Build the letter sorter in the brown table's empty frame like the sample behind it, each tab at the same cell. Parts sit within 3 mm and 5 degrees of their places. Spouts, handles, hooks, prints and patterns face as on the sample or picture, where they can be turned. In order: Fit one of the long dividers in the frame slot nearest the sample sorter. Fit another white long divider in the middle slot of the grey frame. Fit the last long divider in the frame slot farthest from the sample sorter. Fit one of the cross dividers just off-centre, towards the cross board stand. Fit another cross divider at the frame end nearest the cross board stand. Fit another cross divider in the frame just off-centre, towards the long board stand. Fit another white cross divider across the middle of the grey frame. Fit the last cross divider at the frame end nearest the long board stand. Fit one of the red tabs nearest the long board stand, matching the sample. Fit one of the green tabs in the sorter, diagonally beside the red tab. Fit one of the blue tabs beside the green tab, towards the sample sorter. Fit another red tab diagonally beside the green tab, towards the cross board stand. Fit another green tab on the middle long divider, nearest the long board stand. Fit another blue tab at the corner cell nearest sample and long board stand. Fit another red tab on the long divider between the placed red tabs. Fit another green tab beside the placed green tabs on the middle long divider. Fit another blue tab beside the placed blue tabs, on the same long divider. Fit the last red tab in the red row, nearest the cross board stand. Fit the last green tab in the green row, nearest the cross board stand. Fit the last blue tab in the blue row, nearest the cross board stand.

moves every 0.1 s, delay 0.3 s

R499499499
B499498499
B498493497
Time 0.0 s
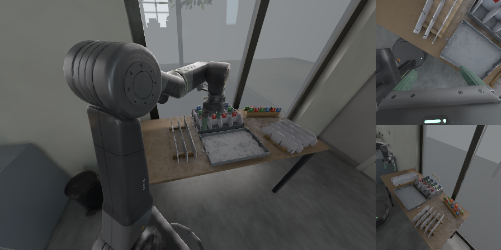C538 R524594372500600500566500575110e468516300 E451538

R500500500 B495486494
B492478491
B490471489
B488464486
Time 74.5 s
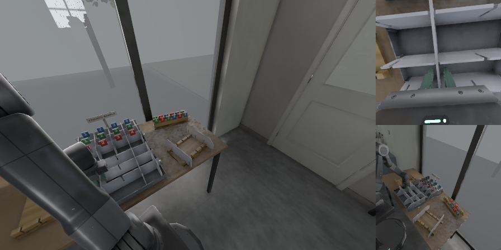C538 R384661333500600500583500556025e411522296 E451538

R501473500
R503461501
R517464508
R533477518500499500500
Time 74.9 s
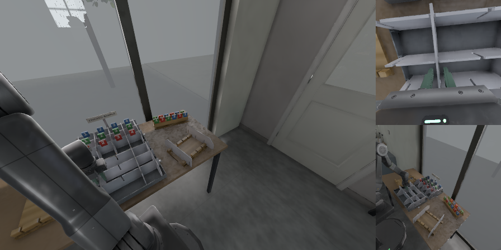C538 R384657333500600500583500556025e413521294 E451538

R542489525500498500500
R545497527500498500500
R546500527500498500500
R546501527501498500500
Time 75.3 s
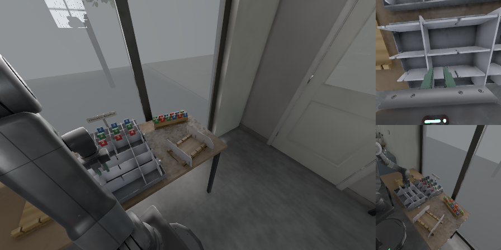C538 R393644339500600500582500557025e425516289 E451538

R546501527501498499500
R546501526500498499500
R546501527500498499500
R546501527501498499500
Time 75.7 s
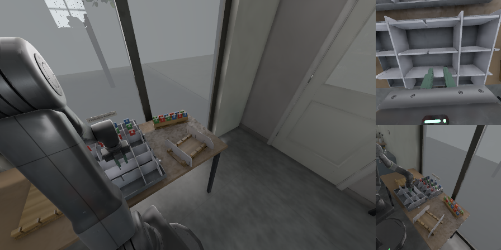C538 R412644351499600500580501560025e433515293 E451538

R547501527501497499500
R547501527
R546501527500498499500
R545501527500498499500
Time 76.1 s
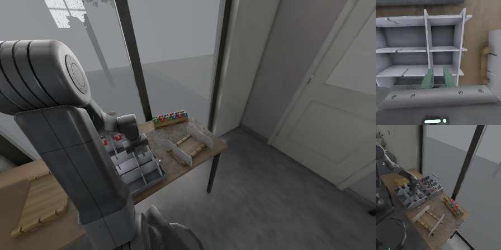C538 R432644362499600500578501562025e438516300 E451538

R546501527500498500500
R546500527501498500500
R546500526501498499500
R545500526500498499500
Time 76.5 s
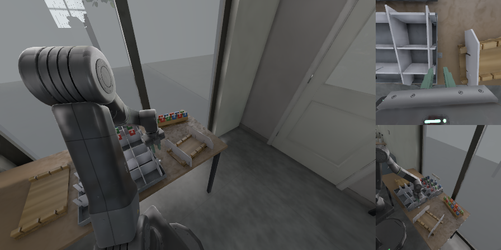C538 R452645374499600499576501565025e445519309 E451538

R545500526500498499500
R545500526501498499500
R545500526501498499500
R545500526500498500500
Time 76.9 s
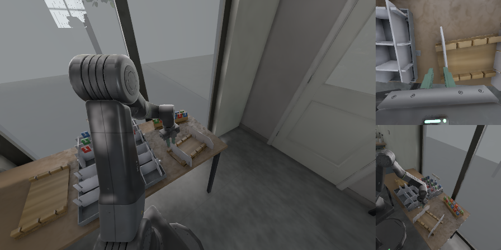C538 R472645386499600499574501567025e453523319 E451538

R545500526500498500500
R544500526501498499500
R541500523501498499500
R536500520
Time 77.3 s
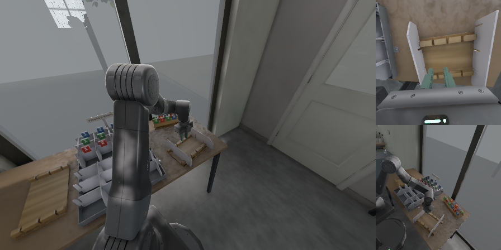C538 R492645398499600499572501569025e462530329 E451538

R526499515500499500500
R516499509
R507499504
hold
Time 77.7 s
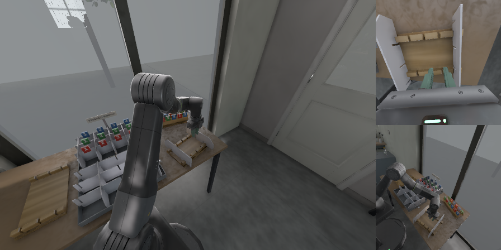C538 R509645408499600500570501571025e471538337 E451538

hold
R503500506
R507502514
R511507521500499500500
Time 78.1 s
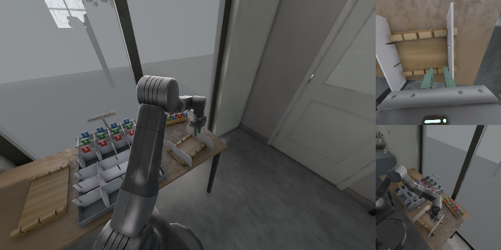C538 R512645410499600500570501571025e473540339 E451538

R513512524
R509519518
R504524508
R501523502
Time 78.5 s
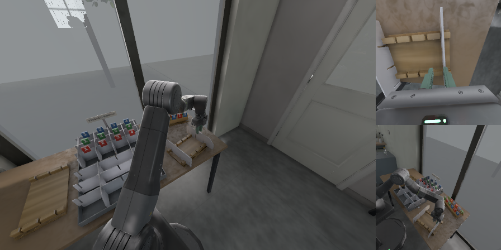C538 R515648417499600499569501572025e475545343 E451538

R500519499
R500510499
hold
hold
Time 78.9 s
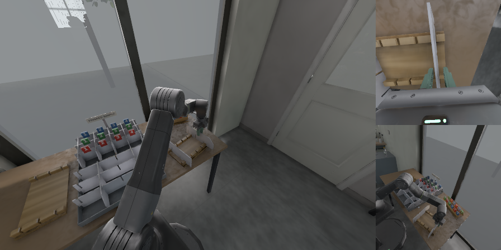C538 R517657420499600499569501572025e478553349 E451538

R499499499500500500475
R499499499
hold
hold
hold
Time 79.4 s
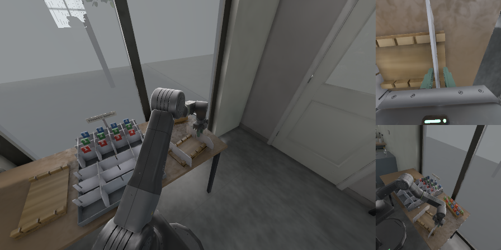C538 R517659420499600499569501572025e478554350 E451538

hold
hold
hold
R500497499
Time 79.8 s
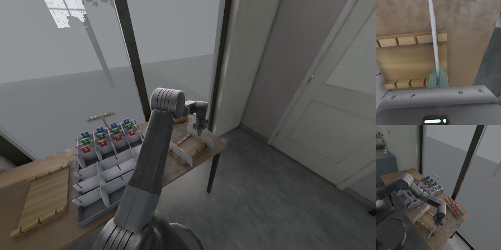C538 R517659420500600499569501572004e478554350 E451538

R500491499
R500483499
R500473499
R498465498
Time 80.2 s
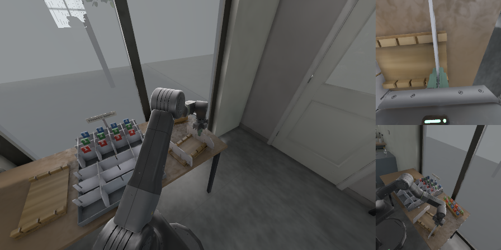C538 R517659420500600499569501572004e478554350 E451538

R489459492
R477459485500501500500
R465468477500502500500
R458481472500503500500
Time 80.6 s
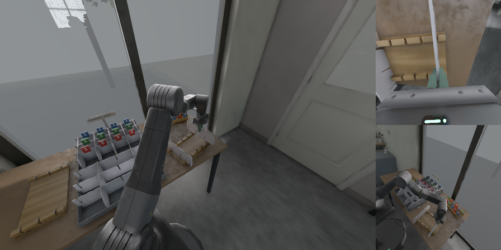C538 R516646420500600500569501572004e477550347 E451538

R455491470
R453495469499502500500
R453496469499503500500
R453497469
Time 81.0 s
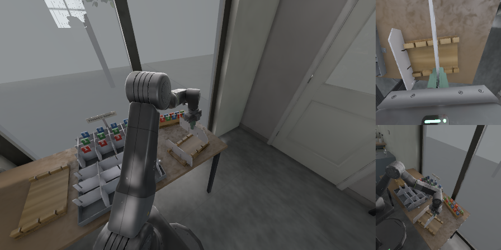C538 R501635410500600500572500570004e468536336 E451538

R453497469500502500500
R453497469499503500500
R453497469499503500500
R453497470500502500500
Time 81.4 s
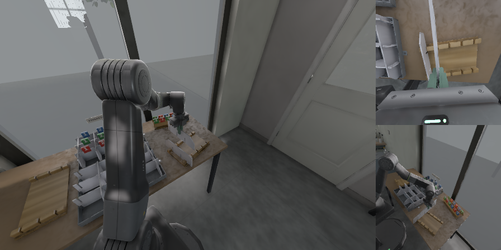C538 R481634397500600499574500568004e458526324 E451538

R454497469500502500500
R454497469499502500500
R453497469499502501500
R453497469500503501500
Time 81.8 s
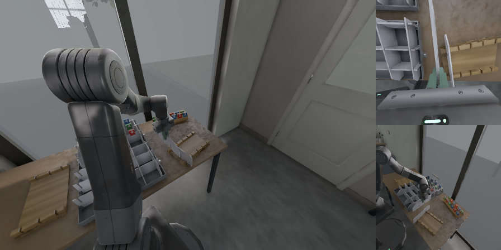C538 R460633384501600499576500564004e450520312 E451538

R453497469500503500500
R453497469499502500500
R453497470499502500500
R453497470500502501500
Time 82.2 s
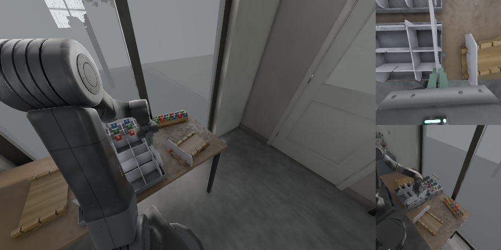C538 R440632371501600499579500561004e444516301 E451538

R453498469500502501500
R454500470499503500500
R458504473
R464509477499502501500
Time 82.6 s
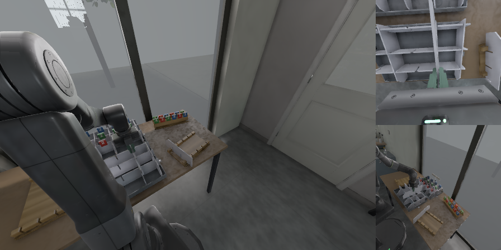C538 R420631358502600499581500559004e439513291 E451538

R478511486
R492512495
R499507499
hold
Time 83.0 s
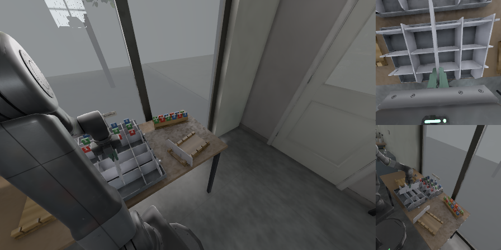C538 R403634347502600498583500556004e435513287 E451538

hold
hold
hold
R501500501
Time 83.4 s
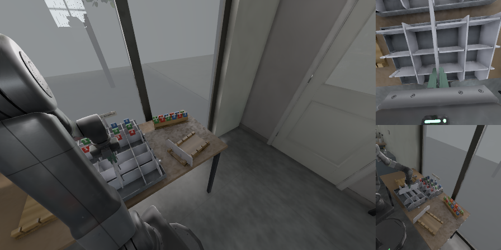C538 R402636346501600497583501556004e433514289 E451538

hold
R501500500
hold
hold
R501506499
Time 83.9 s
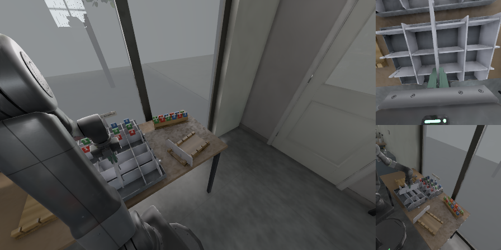C538 R402636347501600497583501556004e433514289 E451538

R501513499501499499500
R501517499
R501519499
R501520500
R500519500
R500516499
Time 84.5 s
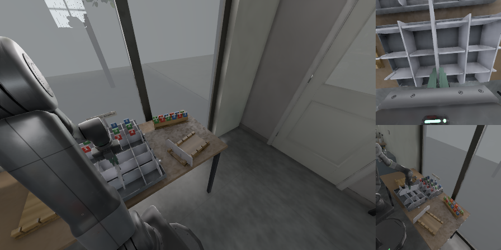C538 R403641347502600498582499557004e430515292 E451538

R500512499
R501510499
R501508500
R500505501
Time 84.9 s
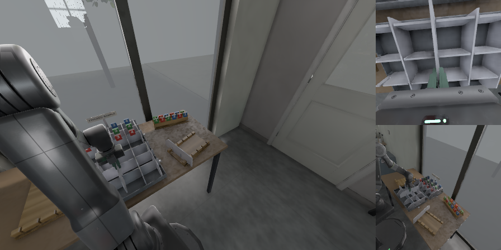C538 R403650347502600498582499557004e426518297 E451538

R499503501
R499503500501500501500
R500505500
R501511499502500501500
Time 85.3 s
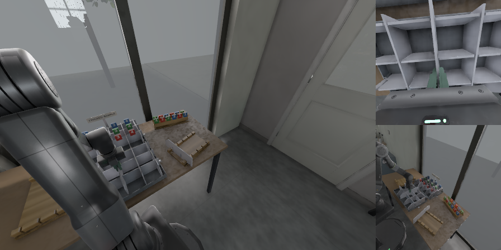C538 R403653347502600498582500557004e423519300 E451538

R501516499502500501500
R500515499
R500511499
hold
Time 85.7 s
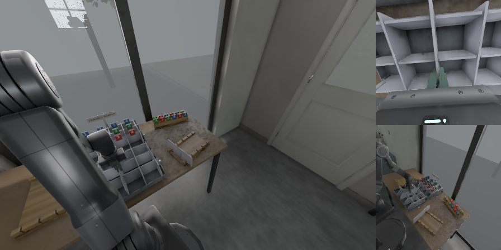C538 R403656347501600499582500557004e422520301 E451538

R501501500
hold
hold
R500499500
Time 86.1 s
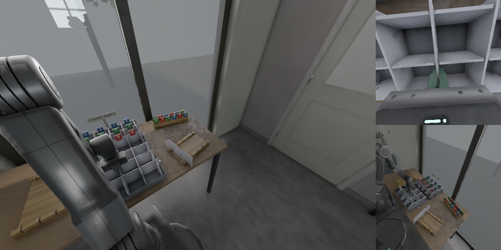C538 R403661347501600500582499557004e419522304 E451538

hold
hold
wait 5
R500500499500500500521
hold
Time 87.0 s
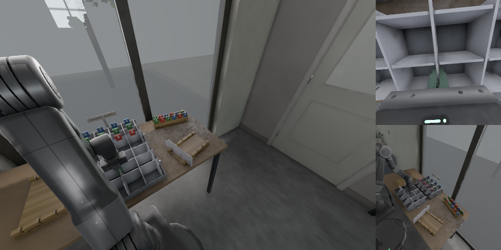C538 R403661347501600500582499557004e419522304 E451538

hold
hold
R501499500
R501495500
R501490499501500501500
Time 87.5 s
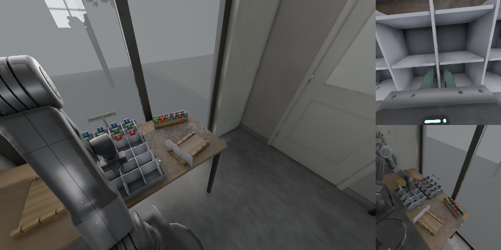C538 R403661347501600500582499557025e419522304 E451538

R501478499
R501464499
R512463504500499500500
R528473510500498500500
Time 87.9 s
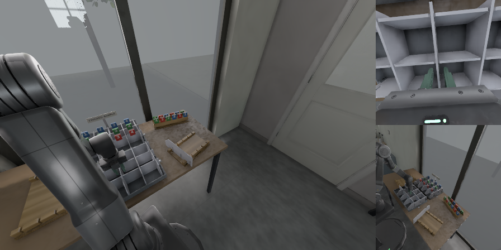C538 R403658346500600501582500557025e421521303 E451538

R540485516500497500500
R546494519500496499500
R548499519500496499500
R548501519500496499500
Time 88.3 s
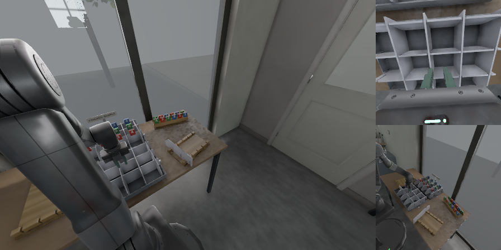C538 R411645350500600501581500558025e431516294 E451538

R548501518500496500500
R548501519500496500500
R548501519500496499500
R548501519500496499500
